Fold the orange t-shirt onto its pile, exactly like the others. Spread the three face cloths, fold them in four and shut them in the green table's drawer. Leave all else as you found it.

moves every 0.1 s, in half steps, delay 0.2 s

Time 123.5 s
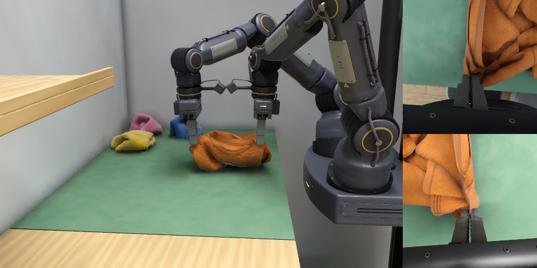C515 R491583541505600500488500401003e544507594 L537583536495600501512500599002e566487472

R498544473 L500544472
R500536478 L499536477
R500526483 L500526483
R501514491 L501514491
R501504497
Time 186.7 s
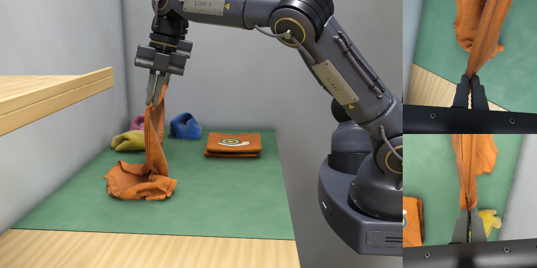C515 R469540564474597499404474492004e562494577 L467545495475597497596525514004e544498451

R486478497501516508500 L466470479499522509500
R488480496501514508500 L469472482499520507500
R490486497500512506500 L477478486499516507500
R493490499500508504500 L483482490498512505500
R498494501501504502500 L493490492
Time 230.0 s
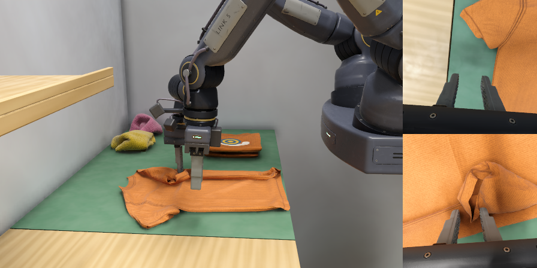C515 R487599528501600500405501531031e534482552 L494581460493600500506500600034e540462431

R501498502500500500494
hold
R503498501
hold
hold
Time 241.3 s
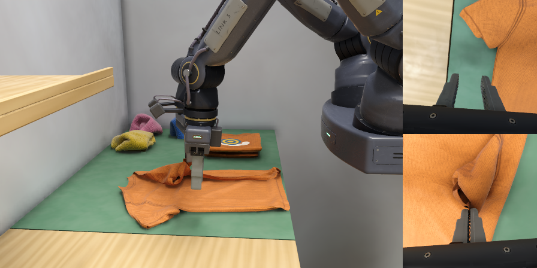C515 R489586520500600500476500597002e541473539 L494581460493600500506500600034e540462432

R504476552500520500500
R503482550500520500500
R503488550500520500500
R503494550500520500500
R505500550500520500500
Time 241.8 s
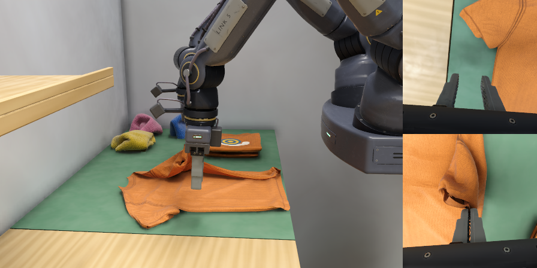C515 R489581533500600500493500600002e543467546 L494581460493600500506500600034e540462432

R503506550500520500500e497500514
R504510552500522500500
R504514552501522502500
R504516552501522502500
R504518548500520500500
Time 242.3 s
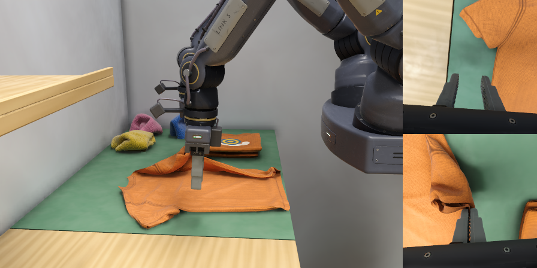C515 R490582546500600500513500599002e543466551 L494581460493600500506500600034e540462432

R505522545500520500500
R505528543500520500500
R504532542500520500500
R503538540500520500500
R503544535501520502500
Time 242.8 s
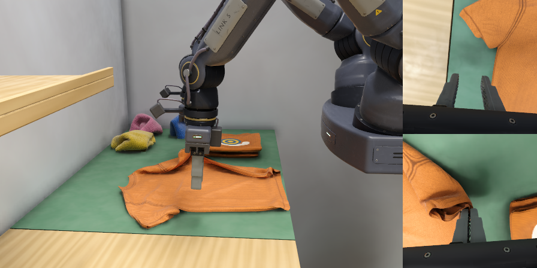C515 R490589558500600500531500595002e540468556 L494581460493600500506500600034e540462432

R505542528501518502500
R505532522500512500500
R503516512500506500500
hold
hold
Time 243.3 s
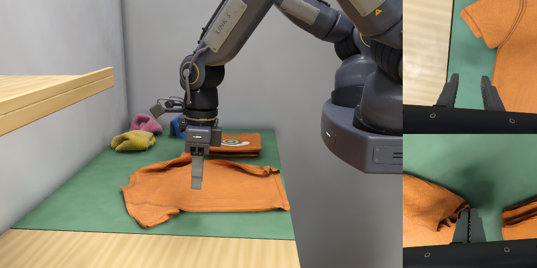C515 R491599566500600500545500590002e536475560 L494581460493600500506500600034e540462432

R503498501
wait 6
R501500502500500500510
hold
R502500504
R502500504500500500516
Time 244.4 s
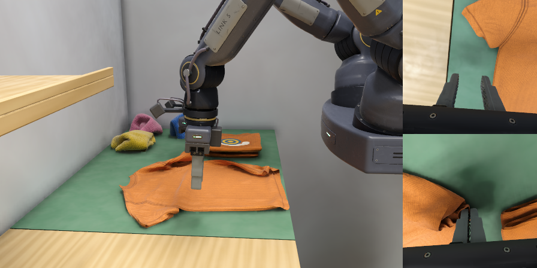C515 R491599566500600500545500589002e536476560 L494581460493600500506500600034e540462432

R502500504
R503500503500500500505
R502498506
R503498507498500501504
R503492507498498501500
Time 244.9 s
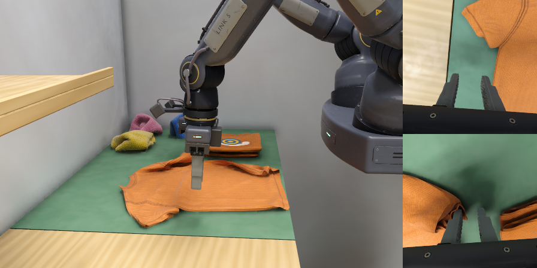C515 R491599567500600500545500589023e536476560 L494581460493600500506500600034e540462432

R504486509500496500503
R502480510500492500500
R502478510500488500500
R503480507500486500500
R504484505500484500500
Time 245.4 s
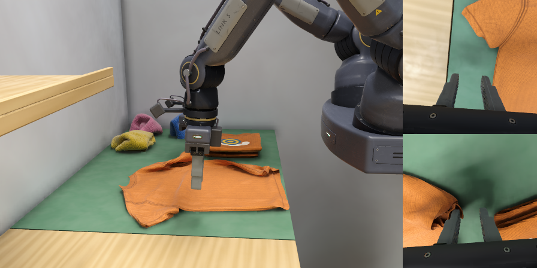C515 R491597569500600500542500591030e537474563 L494581460493600500506500600034e540462432

R502484504500480500500
R501486502500476500504
R501488502500474500500
R501486502500470500500
R499486503500466500500
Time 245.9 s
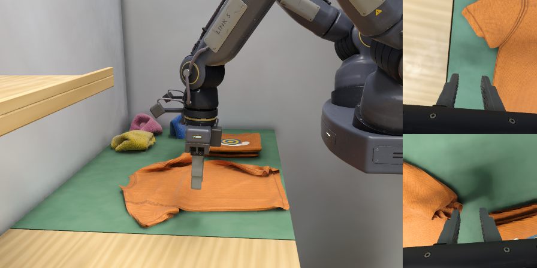C515 R491593570500600500526500597030e538471565 L494581460493600500506500600034e540462432

R499488503500464500500
R500490500500464500500
R500488500500464500500
R500490500500466500500
R499490503500468500500
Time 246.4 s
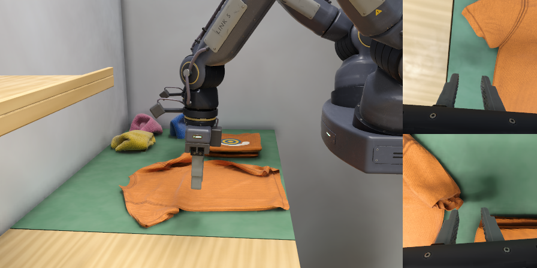C515 R491590570500600500495500600034e540470569 L494581460493600500506500600034e540462432

R501492502500470500500
R500492500500474500503
R500494500500480500500
R500494500500486500500
R501496502500492500500
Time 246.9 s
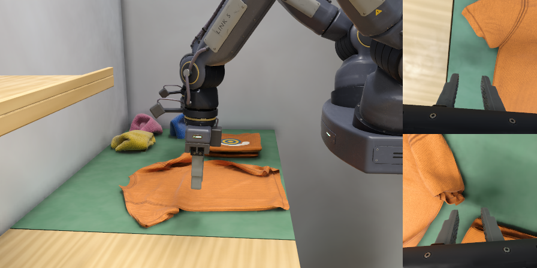C515 R490588571500600500467500594034e541469572 L494581460493600500506500600034e540462432

hold
hold
hold
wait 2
R489502489498492501500
R475506480499484503497
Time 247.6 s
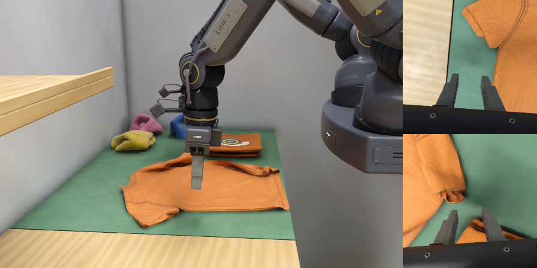C515 R490587571500600500460500592037e541469573 L494581460493600500506500600034e540462432

R467510477501480502500
R467512477500480500500
R474518483498488501500
R484528492
R491538495
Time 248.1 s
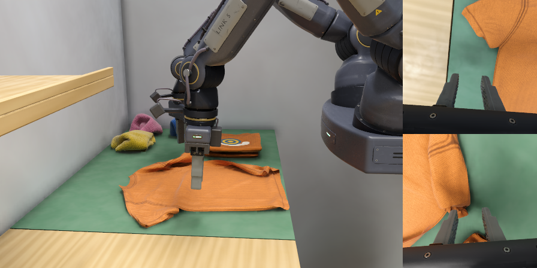C515 R482590566500600500448500585034e538474571 L494581460493600500506500600034e540462432

R494544496501500502500
R497542497
R500534500
R500518500
hold
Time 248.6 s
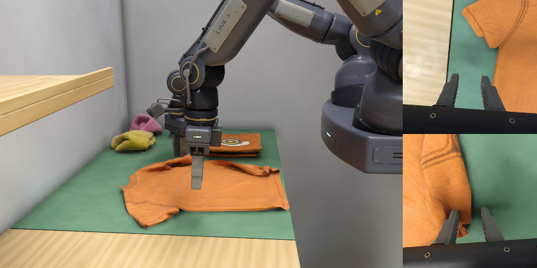C515 R480600564500600500447500585034e533483570 L494581460493600500506500600034e540462432

R502500499
R503500501
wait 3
R502502499
hold
R503502501
hold
hold
R503504501500500500496
hold
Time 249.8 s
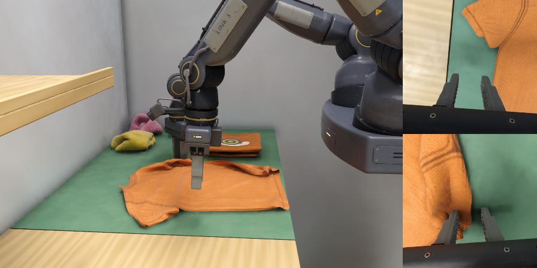C515 R480602564499600499447500585034e532485570 L494581460493600500506500600034e540462432

R503502501
hold
R501502502500500500495
hold
hold
R503504501
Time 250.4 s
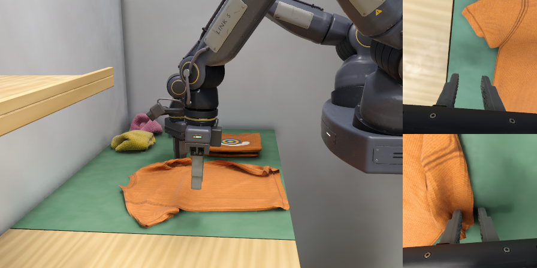C515 R480602564500600499447501585025e532485570 L494581460493600500506500600034e540462432

R503504501501500502495
R501502502
hold
hold
R503502501502500499495
R503504501
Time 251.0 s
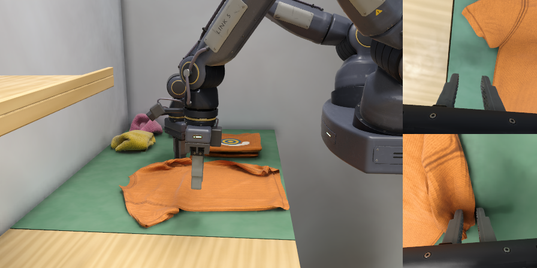C515 R480602564500600499447501585020e532485570 L494581460493600500506500600034e540462432

R501502502501500502497
R502502504
R503504503500500500497
hold
hold
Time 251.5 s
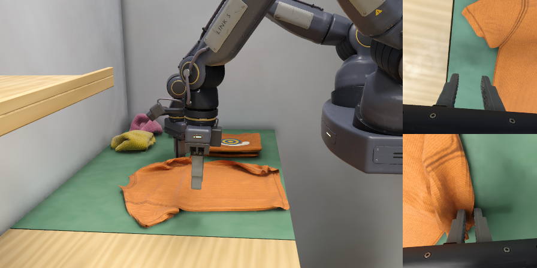C515 R480602564499600499447500585013e532485570 L494581460493600500506500600034e540462432

hold
R503502503501500502497
hold
R501504502500500500504
hold
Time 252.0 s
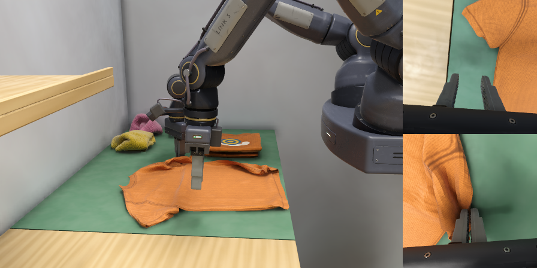C515 R480602564499600499447500585003e532485570 L494581460493600500506500600034e540462432

R503502503500500500495
hold
R503504501
hold
hold
hold
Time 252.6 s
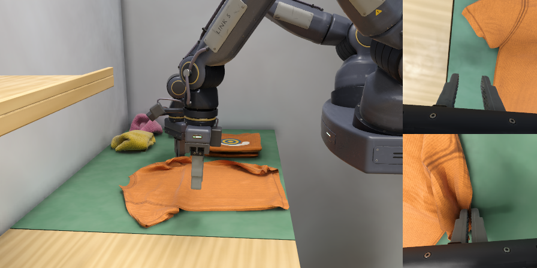C515 R480602564500600499447500585005e532485570 L494581460493600500506500600034e540462432

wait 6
R499498507502494499500
R493492514502488499500
R490488517501484502500
R488486518501482502500
R487488516500482500500
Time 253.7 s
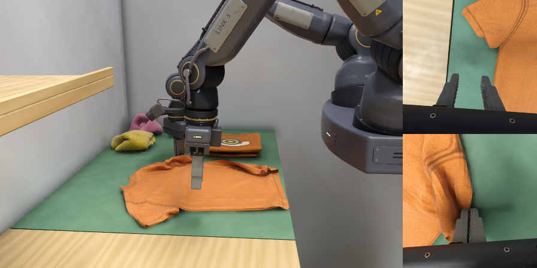C515 R479602565500600500444500583002e532486571 L494581460493600500506500600034e540462432

R484492515500482500500
R483498516500480500500
R481502516500480500500
R478504515500480500500
R480506515501482502500
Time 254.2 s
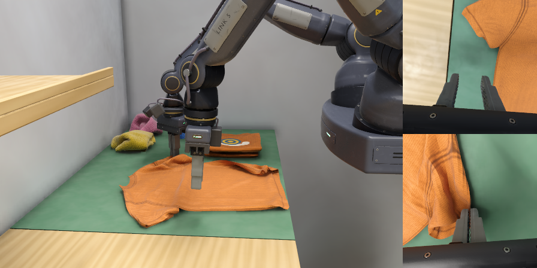C515 R475600569500600500431500572002e532487574 L494581460493600500506500600034e540462432

R485506510501484502500
R489502509500488500500
R494500507500494500500
hold
hold
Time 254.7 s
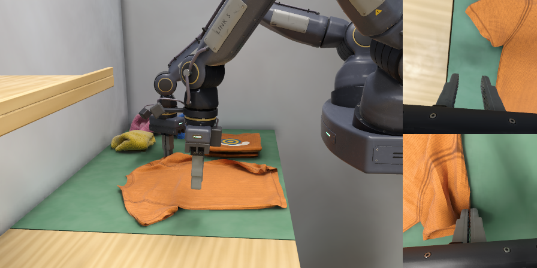C515 R470601573500600500420500560002e531493577 L494581460493600500506500600034e540462432

hold
hold
R500500500500500500510
hold
R501500502
R499498503500500500516
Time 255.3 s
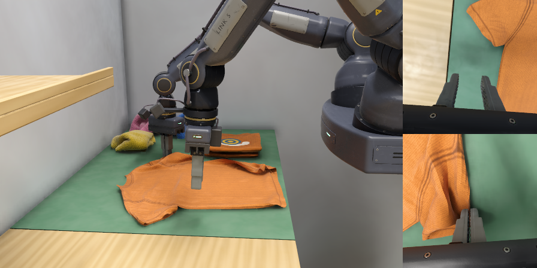C515 R469602573500600500420500560002e531493577 L494581460493600500506500600034e540462432

R499500503
R501500502500500500504
R501498502
R501496502
R502490504500504500500
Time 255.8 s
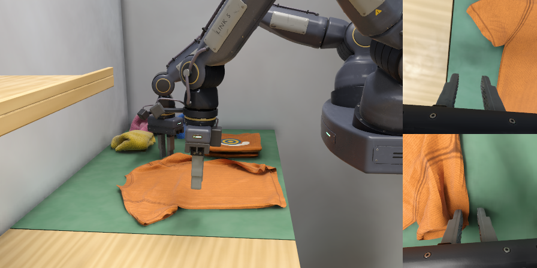C515 R469602573500600500420500560022e530494577 L494581460493600500506500600034e540462432

R504482505500508500504
R507474506500514500500
R507472506500518500500
R506476504500518500500
R505480502501520502500
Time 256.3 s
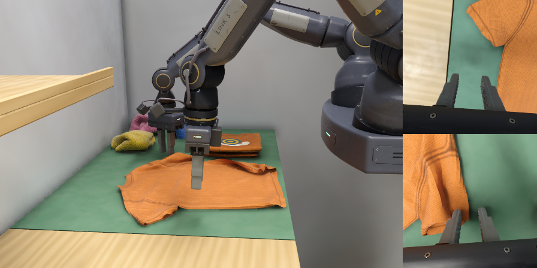C515 R469598574500600500425500566026e531492577 L494581460493600500506500600034e540462432

R507486501500522500500
R510488503500524500500
R512488502500526500500
R513488499500528500500
R513488499500530500500
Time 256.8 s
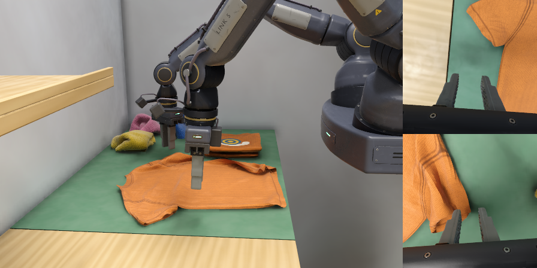C515 R470594575500600500440500580026e532487576 L494581460493600500506500600034e540462432

R513488501500530500500
R513490501500532500500
R515492500500534500500
R517490500500536500500
R517490500500534500500
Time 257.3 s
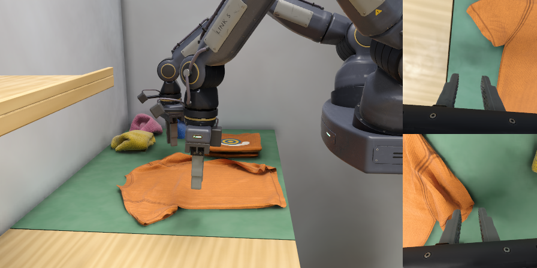C515 R474591575500600500465500594026e534482575 L494581460493600500506500600034e540462432

R515492500500534500500
R515492500500534500500
R515492500500532500500
R516494498500532500500
R514494498500530500500
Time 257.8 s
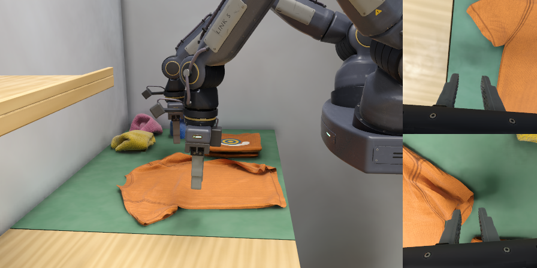C515 R477589575500600501496499600026e535478572 L494581460493600500506500600034e540462432

R515494500500528500500
R513494501500526500500
R513494499500526500500
R510494498500522500500
R511496500500518500500
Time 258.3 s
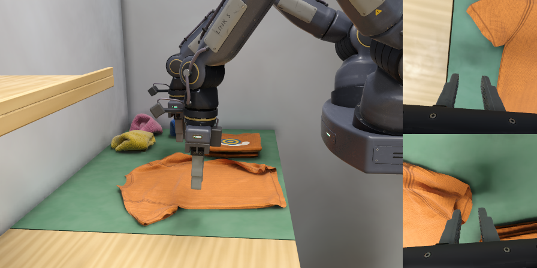C515 R481588575500600500523499597026e537475570 L494581460493600500506500600034e540462432

R509496501501514502500
R506496500501512502500
hold
hold
hold
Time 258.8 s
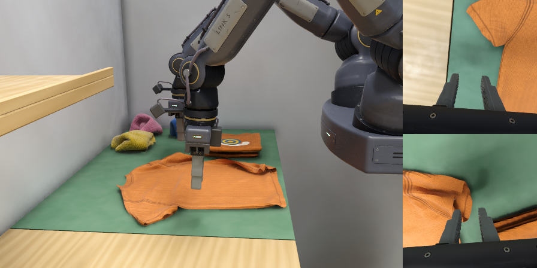C515 R482587574500600501537499593026e538473568 L494581460493600500506500600034e540462432

R503512501498502501500
R504524498498504501500
R503534497499506498500
R504540494499508498500
R505542496500508500500
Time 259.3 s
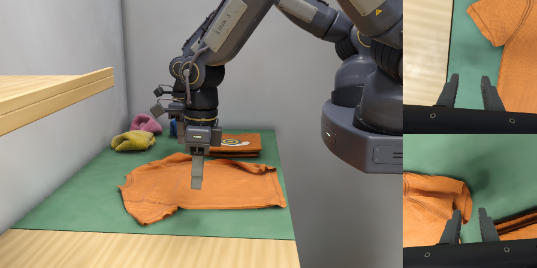C515 R482591574500600500539500592026e537474568 L494581460493600500506500600034e540462432

R503538497499508503500
R503532497498506501500
R504524498500504500500
R504512498
R502502499
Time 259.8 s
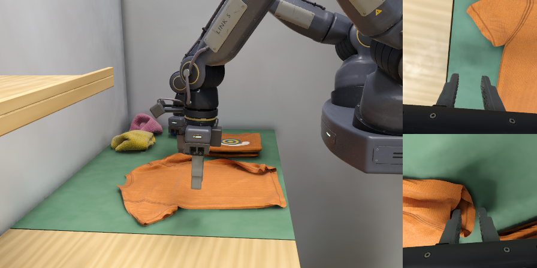C515 R483601573500600499545500589026e533482568 L494581460493600500506500600034e540462432

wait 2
R503500501
R503502501
R502506499
R502506499
R502506499
